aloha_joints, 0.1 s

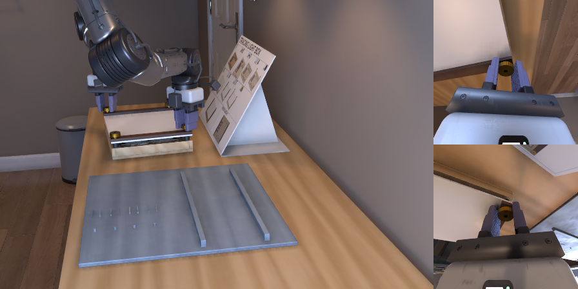R joints 18 35 -65 107 31 -84 24, 318 -148 78, 0 0 -100, 62 -79 0, 27. L joints 1 36 -81 123 7 -87 -27, 100 108 78, 0 0 -100, -94 33 0, 27. Torso joints 640. Base. Camera 167 -1682 521, 14 94 -31, 99 -16 -3
[0.024, 0.624, -1.413, 2.141, 0.116, -1.526, -0.470, 0.28, 0.317, 0.605, -1.134, 1.869, 0.537, -1.459, 0.422, 0.28, 0.640, 0.000, 0.000, 0.000]

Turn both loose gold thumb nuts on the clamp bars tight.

[0.133, 0.631, -1.543, 2.141, 0.150, -1.514, -0.761, 0.00, 0.214, 0.555, -0.992, 1.869, 0.475, -1.516, 0.806, 0.01, 0.640, 0.000, 0.000, 0.000]
